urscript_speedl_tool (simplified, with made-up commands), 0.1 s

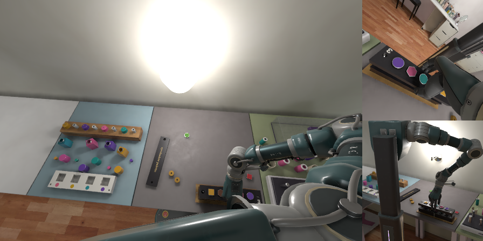R 221 745 66, 0 100 -1, -9 -1 -100, 50, tips 15 14 124, 23 79 125, 7 79 125, -10 43 56, -22 42 51. Base. Camera 823, 0 85 52, 100 0 0

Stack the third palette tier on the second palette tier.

speedl(in_tool([0.002, 0.003, 0.028, 0.00, 0.00, 0.00]), a=5)
rq_move(161)
set_thumb([0.000, 0.000, 0.000])
set_index([0.000, 0.000, 0.000])
set_middle([0.000, 0.000, 0.000])
set_ring([0.000, 0.000, 0.000])
set_little([0.000, 0.000, 0.000])
set_base([0.000, 0.000, 0.00])
